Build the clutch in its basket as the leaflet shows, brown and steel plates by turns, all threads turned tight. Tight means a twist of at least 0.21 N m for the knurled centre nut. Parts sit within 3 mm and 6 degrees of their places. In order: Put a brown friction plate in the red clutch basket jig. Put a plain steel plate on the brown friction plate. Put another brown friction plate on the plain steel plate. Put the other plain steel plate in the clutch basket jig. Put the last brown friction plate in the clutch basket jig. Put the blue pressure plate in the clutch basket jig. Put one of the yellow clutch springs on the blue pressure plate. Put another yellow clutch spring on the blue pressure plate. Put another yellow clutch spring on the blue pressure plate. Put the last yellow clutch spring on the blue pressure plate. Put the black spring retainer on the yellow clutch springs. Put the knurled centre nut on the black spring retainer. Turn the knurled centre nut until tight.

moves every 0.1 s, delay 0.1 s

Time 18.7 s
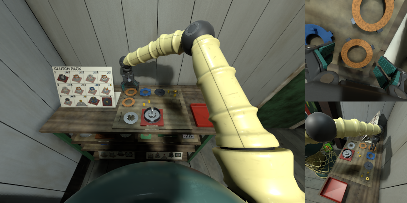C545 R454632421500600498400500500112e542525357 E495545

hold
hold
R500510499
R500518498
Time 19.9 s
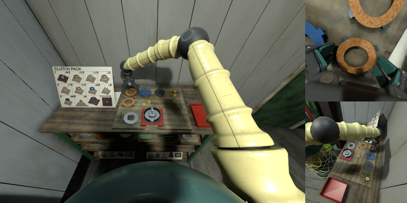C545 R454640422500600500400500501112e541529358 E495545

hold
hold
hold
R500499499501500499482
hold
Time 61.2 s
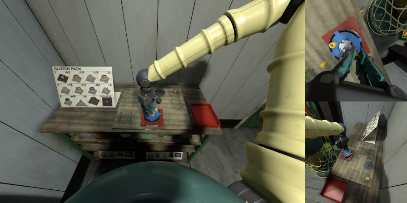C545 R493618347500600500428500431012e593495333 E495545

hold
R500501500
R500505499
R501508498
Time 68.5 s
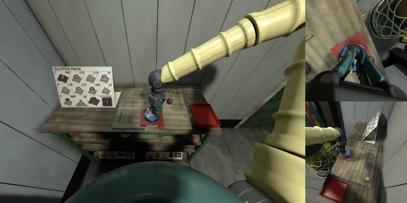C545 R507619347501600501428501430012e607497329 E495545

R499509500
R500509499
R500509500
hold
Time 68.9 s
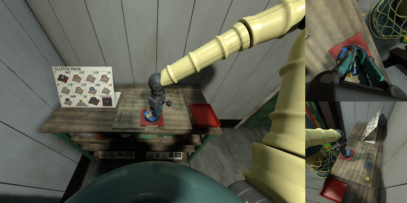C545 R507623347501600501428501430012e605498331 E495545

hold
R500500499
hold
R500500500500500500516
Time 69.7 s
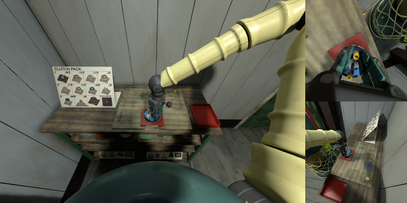C545 R507625347500600501428501430028e604499331 E495545

R499483500e507497493
R500467501e513492486
R501457507e515489482
R502457516e513491484
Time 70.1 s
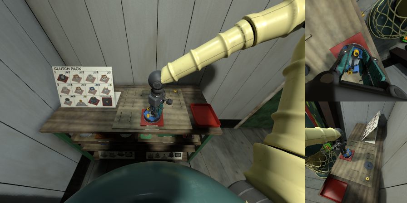C545 R507617347500600501428501430028e608497328 E495545

R502472531e509500494
R504490544e502509506
R505506550e497515514
R505514550e495517518
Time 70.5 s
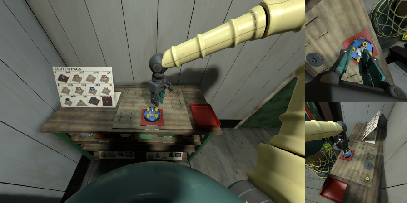C545 R508605359500600501428501430028e612496325 E495545

R505518548e493518519
R505518549e492518518
R505518549e491519518
R505518549e490519518
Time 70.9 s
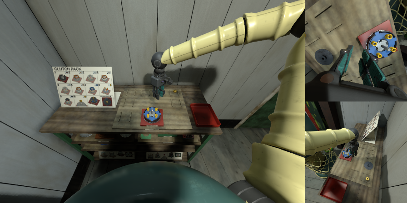C545 R511611380500600500428500430028e609504333 E495545

R505519549e489519518
R505519548e489520518
R505518548e488521518
R506518548e487521518
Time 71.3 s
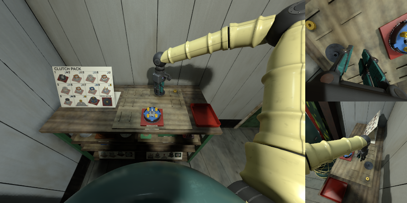C545 R513619401500600500428500430028e605513341 E495545

R505517545e487521517
R504515539e487518514
R502509523e492511508
R501503508
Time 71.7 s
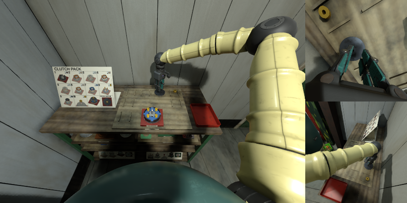C545 R515626420500600499428500430028e599522348 E495545

hold
hold
hold
hold
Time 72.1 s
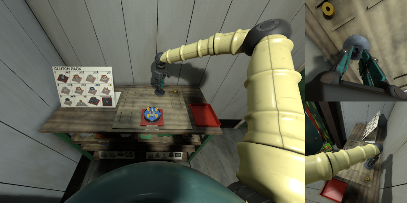C545 R516626422500600500428501430028e599523349 E495545

R502510498500500500516
R503519496
R503522497
R502517499
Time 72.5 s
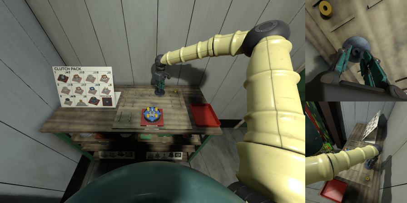C545 R516631421500600500428501430043e599524349 E495545

R500509499
hold
hold
R500500500
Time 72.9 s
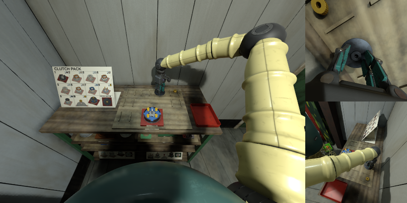C545 R517635421500600500428501430044e598526350 E495545

R500500500500500500475
hold
hold
hold
R499499497
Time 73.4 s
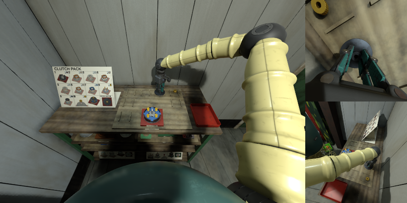C545 R517635421500600500428500430025e599526350 E495545

R497491487e505494496
R494481474e508485490
R490475462e509478486
R488474454e508476484
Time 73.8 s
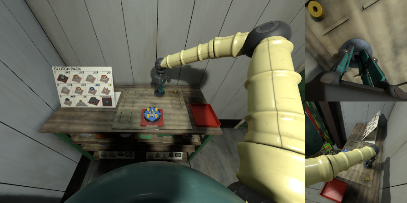C545 R516632415500600501428501430025e600523347 E495545

R487476451e507476484
R488478451e506477484
R488478451e504478485
R488478451e503479485
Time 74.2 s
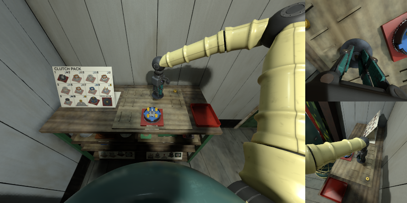C545 R511622395500600501428501430025e604512340 E495545

R487479451e502479485
R487479450e500480485
R488479450e500480485
R488482452e498481486
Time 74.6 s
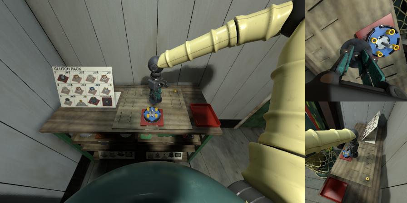C545 R505614374500600501428501430025e605502334 E495545

R489493456e495486491
R491503463e492492496
R494504479
R497501493
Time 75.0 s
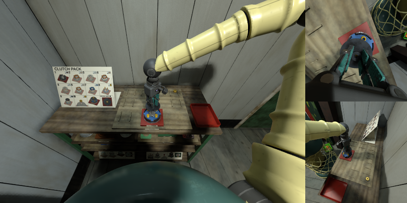C545 R501611355501600501428501430025e603496329 E495545

hold
hold
R500502499
R500506498
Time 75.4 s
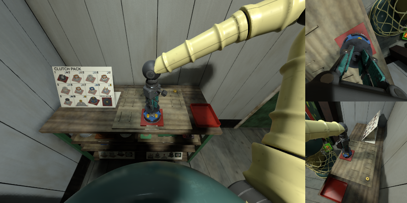C545 R500611354500600500428501430025e602496329 E495545

R500508499
R499508500
R499510500
R500512500
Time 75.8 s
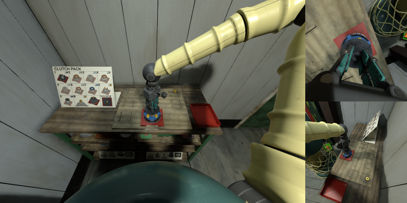C545 R500615353500600501428501430025e601496331 E495545

R500512500e498507507
R500509499
R500505499
hold
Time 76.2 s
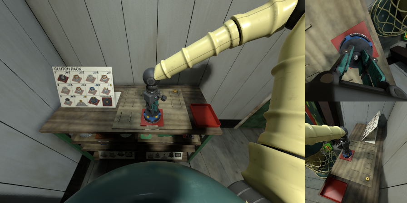C545 R500620353500600500428501430025e600499333 E495545

hold
R500500500499500500519
hold
hold
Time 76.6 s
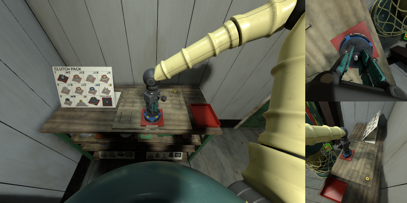C545 R500620353500600500428500430027e600499333 E495545

hold
R501492502
R505477508
R512472519e519497487
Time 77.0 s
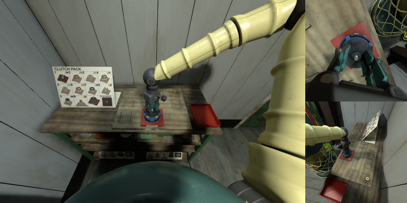C545 R501619354500600500428500430044e601499333 E495545

R521480531e524505491
R527494540e523512497
R529503543e520515501
R529507543e517517503
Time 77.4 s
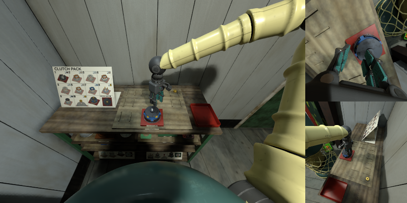C545 R509611366500600500428500430044e610500329 E495545

R529508543501500499500e514516503
R529508543e512516503
R528508542e511516504
R528508543e509515505
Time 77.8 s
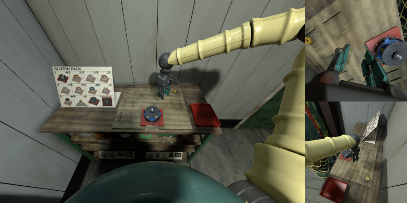C545 R521614384500600499428500430044e617507330 E495545

R528508543e507515506
R529509543e506515506
R529508543e504515507
R528509542e502516508
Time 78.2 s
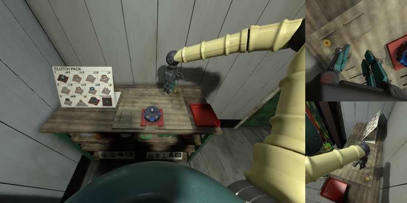C545 R534617403500600499428500430044e620515333 E495545

R527511542e500516509
R525516538e499517510
R520522530e498517510
R513520520e498514508
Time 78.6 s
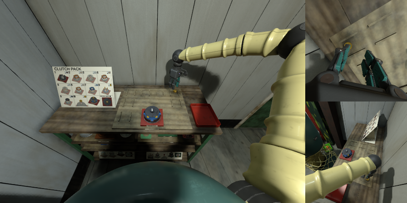C545 R546622420500600499428500430044e621522337 E495545

R505510509
hold
hold
hold
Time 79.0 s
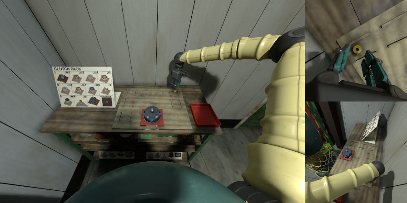C545 R550628426500600500428500430044e620526339 E495545

hold
R502510497
R504519494
R503522495
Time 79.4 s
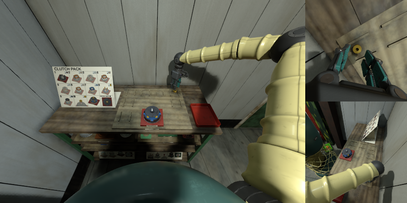C545 R550629425501600500428501430044e620526339 E495545

R501517498
R500510499
hold
hold
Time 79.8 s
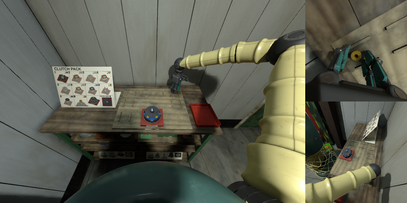C545 R551636424501600500428500430044e620528340 E495545

hold
R499500500500501500474
hold
R500499500500500500500
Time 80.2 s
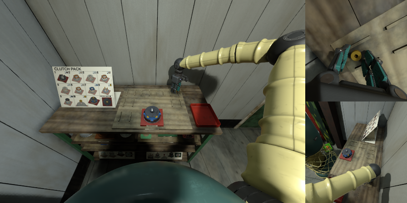C545 R551637424501600500428500431039e620528340 E495545

R500499499
hold
hold
R496495495e502499498
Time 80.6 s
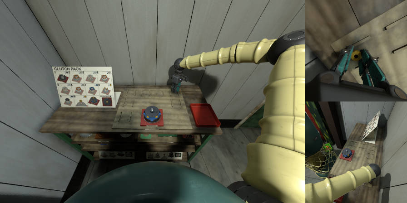C545 R551637424500600500428500431027e620528340 E495545

R489488485e503493495
R481482475e502486492
R475480466e500482491
R472483462e499482491
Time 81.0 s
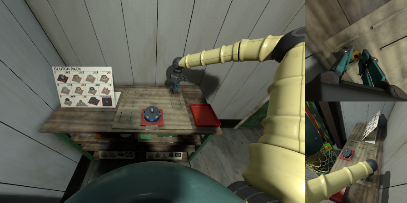C545 R545631416501600501428501431027e621525338 E495545

R472484461e497482492
R472485461e496482493
R472485461e495483494
R472485461e493483494
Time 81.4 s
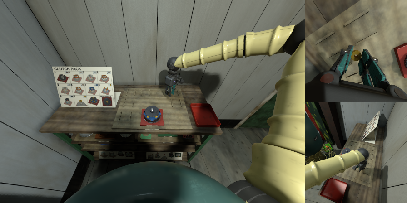C545 R533625399501600501428501431027e620517334 E495545

R472485461e492483494
R472484461e491483495
R472485461e489483496
R472485461e488483496
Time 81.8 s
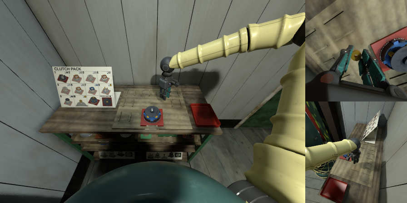C545 R521619383501600501428501431027e617509332 E495545

R472485461e488483495
R472485461e485483496
R471486461e483483496
R472489463e482484498
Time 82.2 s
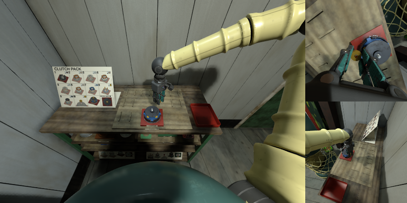C545 R509612366501600501428501431027e611501330 E495545

R475495466e482488500
R483499476
R492501489
hold
